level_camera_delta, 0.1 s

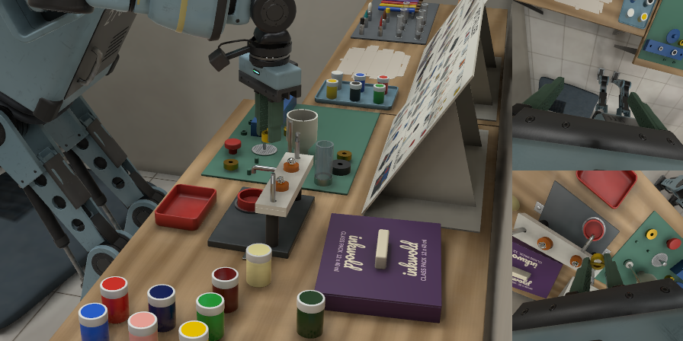R 24 563 1272, 0 100 0, -54 0 84, 23. L 19 347 1951, 0 100 0, -26 0 -96, 110. Camera 703, 0 45 89, 100 -1 0

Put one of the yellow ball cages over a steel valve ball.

R509496447500526500494 L500500500500500500500
